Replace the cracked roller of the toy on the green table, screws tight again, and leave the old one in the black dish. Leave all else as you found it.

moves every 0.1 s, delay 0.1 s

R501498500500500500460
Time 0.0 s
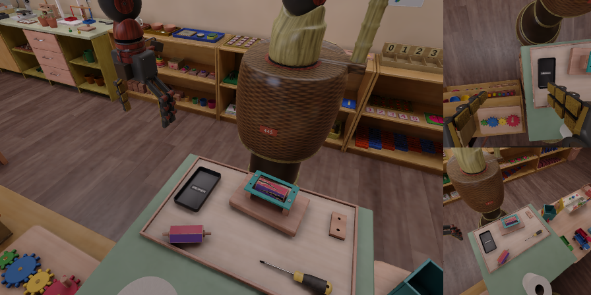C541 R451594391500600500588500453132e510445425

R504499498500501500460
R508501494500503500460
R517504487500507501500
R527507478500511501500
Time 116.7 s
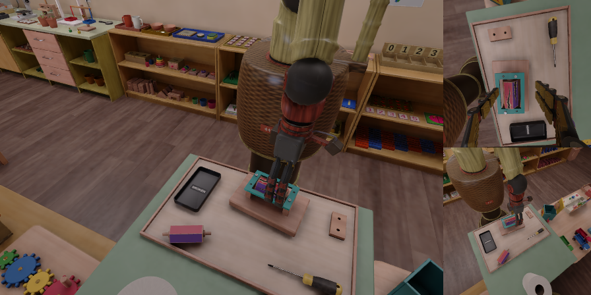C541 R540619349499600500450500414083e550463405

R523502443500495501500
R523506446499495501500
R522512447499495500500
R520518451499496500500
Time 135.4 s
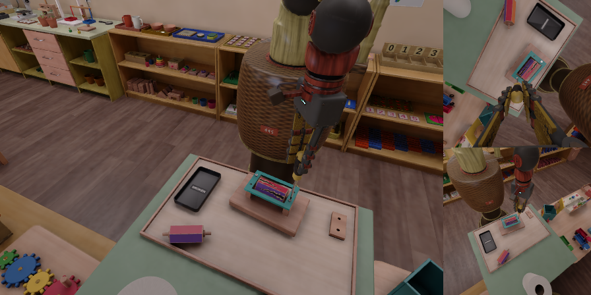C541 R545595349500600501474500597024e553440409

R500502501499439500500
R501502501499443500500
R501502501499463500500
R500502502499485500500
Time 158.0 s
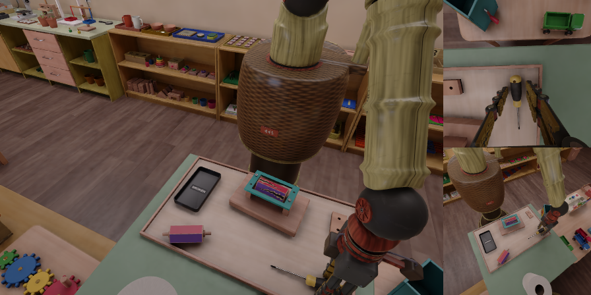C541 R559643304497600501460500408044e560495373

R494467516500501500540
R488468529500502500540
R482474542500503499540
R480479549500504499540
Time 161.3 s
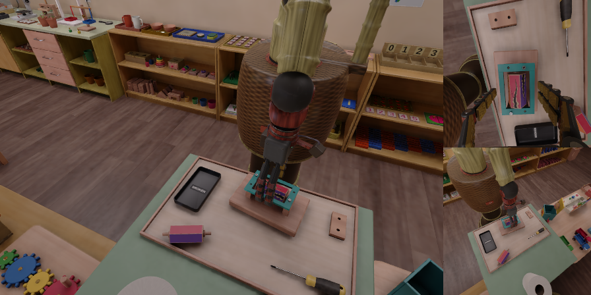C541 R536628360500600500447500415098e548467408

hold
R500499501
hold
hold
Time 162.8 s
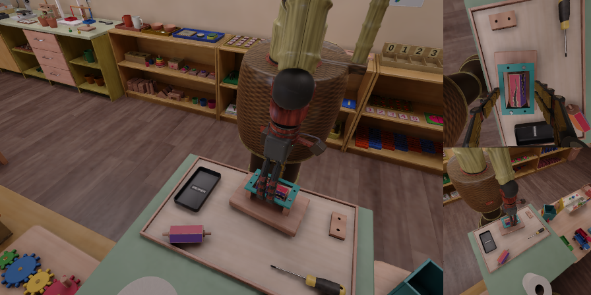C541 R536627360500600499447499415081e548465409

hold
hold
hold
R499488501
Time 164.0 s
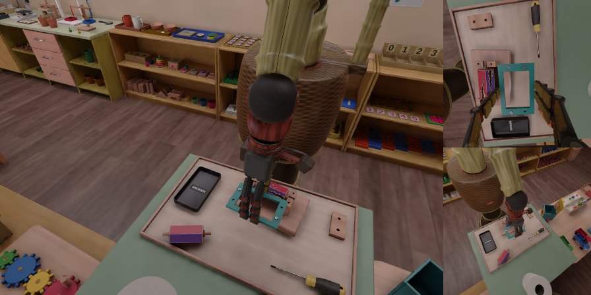C541 R522623340501600501452502412081e541469399

R486542483498498501500
R492540491
R497533498
R500521501
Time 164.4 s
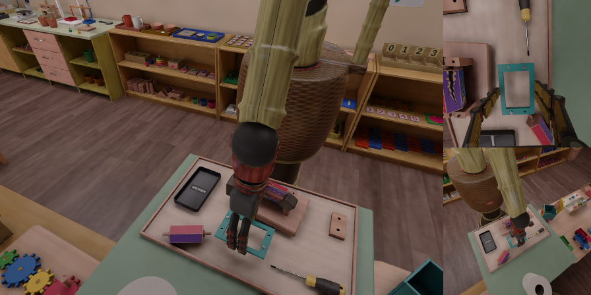C541 R516640332500600501455501411081e535483387

R501511502
hold
hold
hold
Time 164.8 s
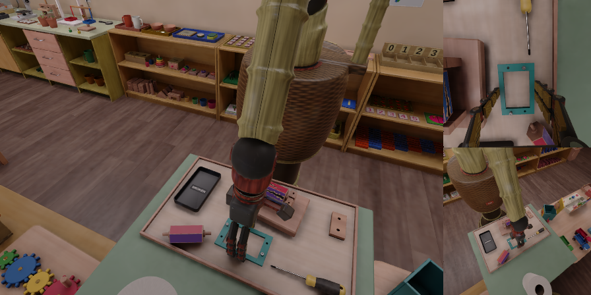C541 R516646332500600500455500411081e534488385

hold
R500500501
R500501501
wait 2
R500501502500500500512
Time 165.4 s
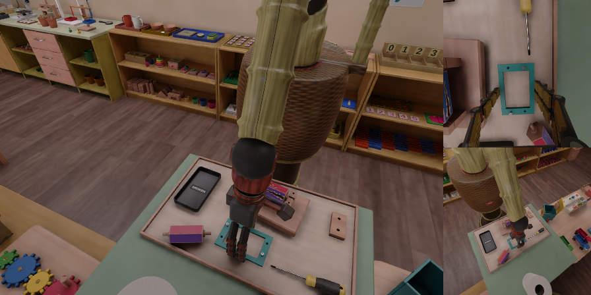C541 R516646332500600500455500411081e534488385

hold
hold
hold
hold
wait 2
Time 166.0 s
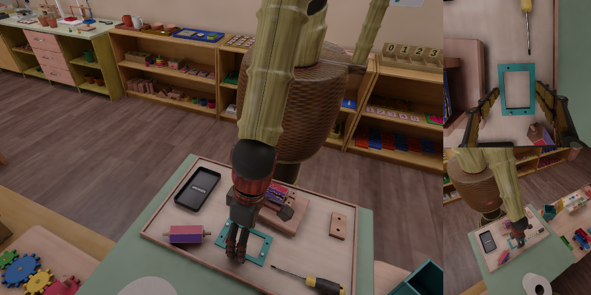C541 R516646332500600500455500411091e534488384

hold
hold
R500498501
hold
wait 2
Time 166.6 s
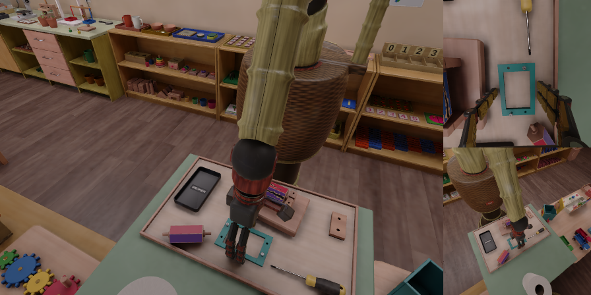C541 R516646332500600500455500411094e534488385

hold
hold
R500498501
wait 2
R499488501
R500477502500500500474
R503462506
R508455513500501499500
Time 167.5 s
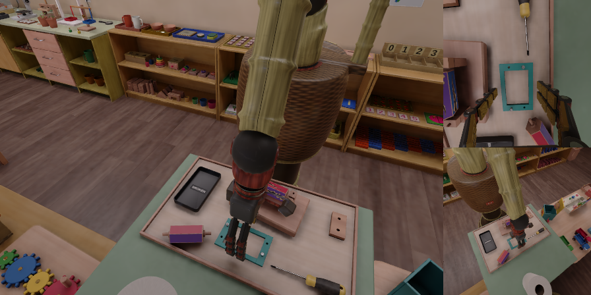C541 R516640332500600500455499411094e535485386

R513452519500502500500
R518456527501503500500
R525467536501503499500
R530479542501503499500
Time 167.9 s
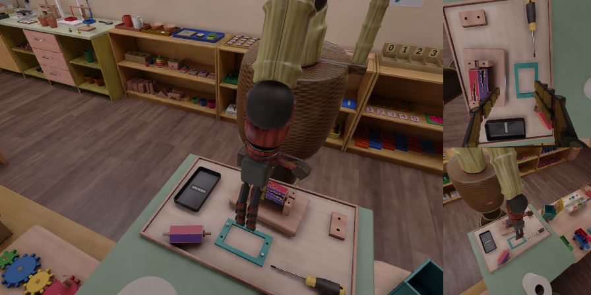C541 R522622341499600499452498412079e541469398

R530487543502504499500
R526489537501504499500
R519493527
R512496518501501499500
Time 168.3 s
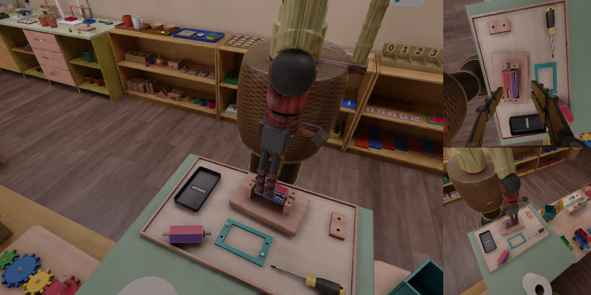C541 R534617357500600499448499415068e548460411

R505498509
hold
hold
R500498501
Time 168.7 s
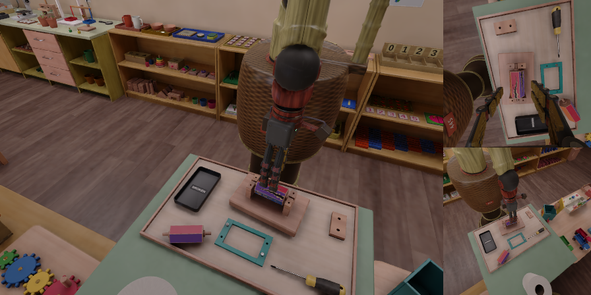C541 R536617360500600500447500415068e549458413

hold
hold
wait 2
R500508502
R500518502
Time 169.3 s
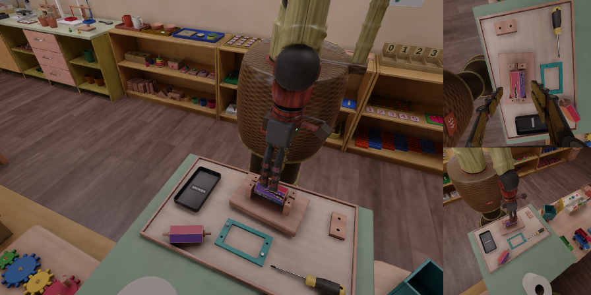C541 R536616360500600500447500415068e549458413

R500526503
R499527501
R499523502
R499515501499500501500
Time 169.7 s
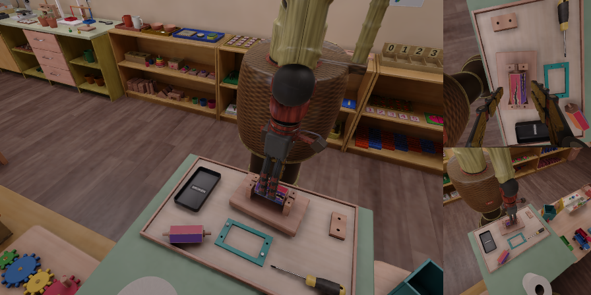C541 R536626360501600501447501415068e547464407

R500506501
hold
hold
R499499502500500500471
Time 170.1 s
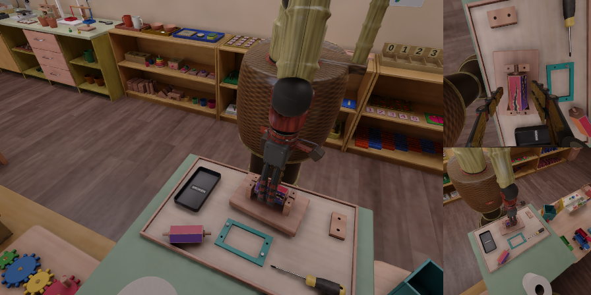C541 R536631360500600500447500415068e547467404

hold
R500499501
hold
R500498501
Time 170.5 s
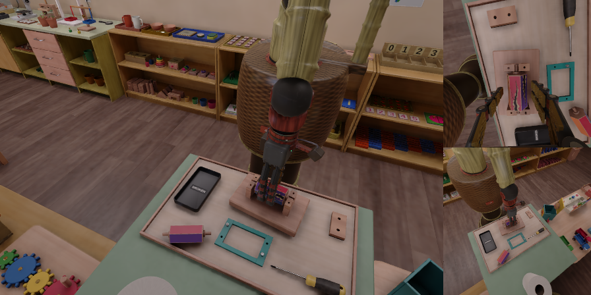C541 R536631360500600500447500415067e547467404

hold
hold
hold
hold
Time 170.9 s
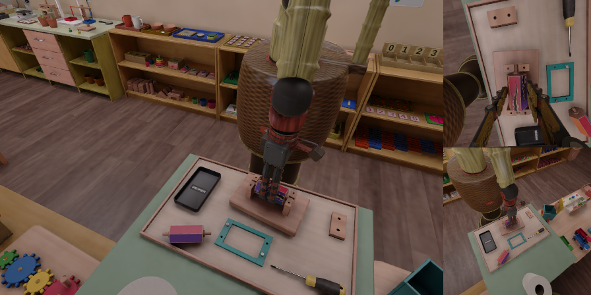C541 R536631360500600500447500415046e547467404

hold
R500499502500500500492
hold
hold
hold
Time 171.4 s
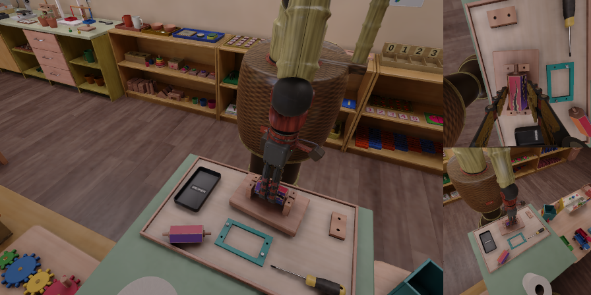C541 R536631360500600500447500415045e547467404

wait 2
R500491501
R499482502
R494472502500496500500
R488469504500489500504
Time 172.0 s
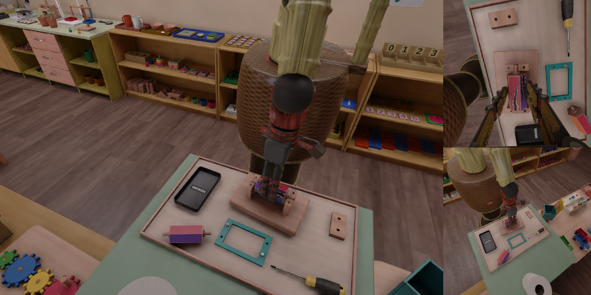C541 R536628360500600500447500415045e547465406

R474477507500476500500
R461490511500465500500
R453499514501459500500
R451502514501456501500
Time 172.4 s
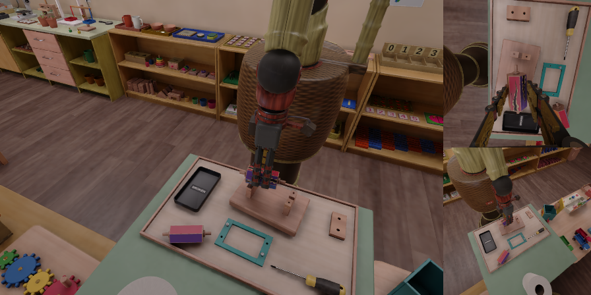C541 R526619363500600499476499403045e544459412

R451502515500455501500
R451502515500455501500
R451506515500455501500
R451511514500455501500
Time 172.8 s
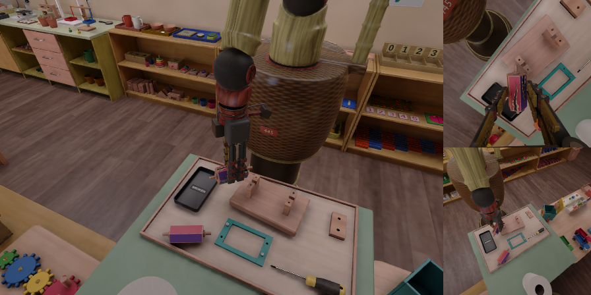C541 R506621368501600500539499408045e533461413

R454517514500458501500
R460521512500463502500
R475525508500477502500
R490524504500490502500
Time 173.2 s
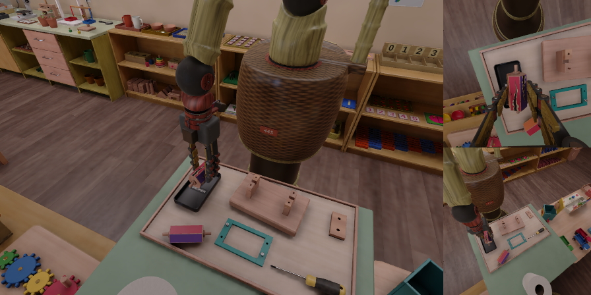C541 R487628373501600500584499446045e521467412

R499515501
R501504500
R501499500500500500500
hold
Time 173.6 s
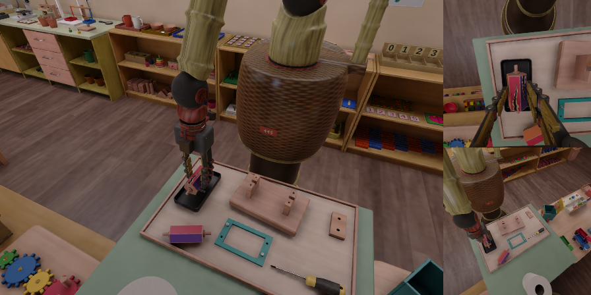C541 R484635374500600500589500454045e517473410

hold
R500498500
hold
R501498500
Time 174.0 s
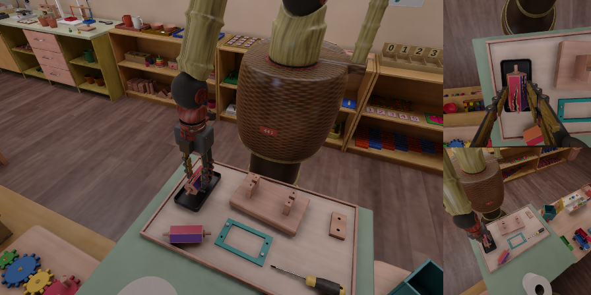C541 R484635374500600500589500454045e517473409

R501498500
R501498500
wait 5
R500499501
R499501501
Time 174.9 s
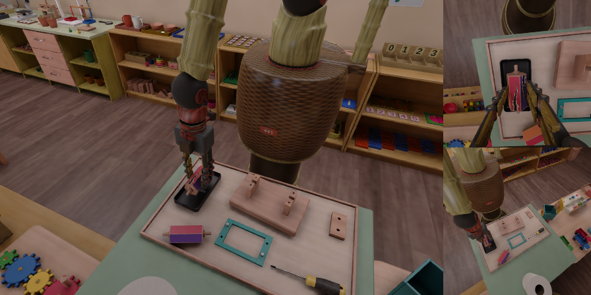C541 R484635374500600500589500454045e517473409

R499503501500499500500
R499504500
R500504500
R501504501
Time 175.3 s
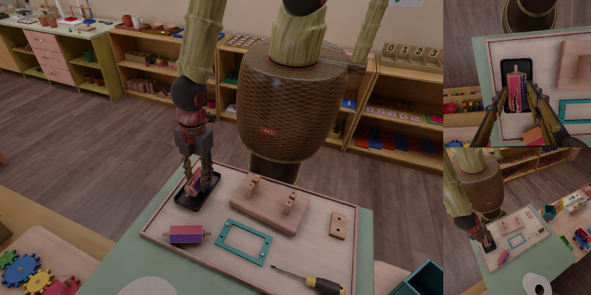C541 R484637374500600500589500455045e516474408

R501504501
R500504501
R500504500
R500504501
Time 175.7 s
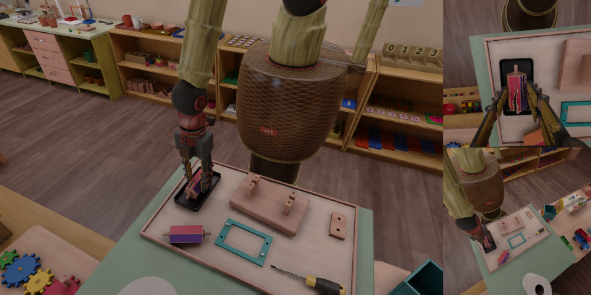C541 R484639374500600500589500455045e515476408

R501504501
R501498501
hold
hold
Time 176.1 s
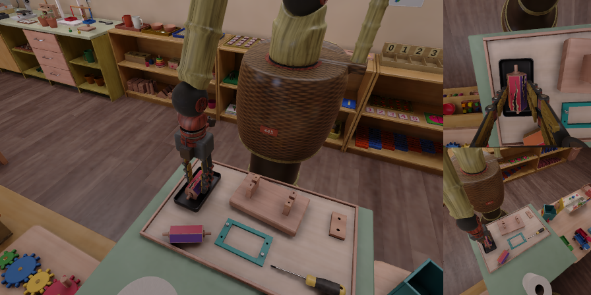C541 R484640374500600500589500455045e515477407

hold
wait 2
R501498501500500500510
R500498501499500500506
hold
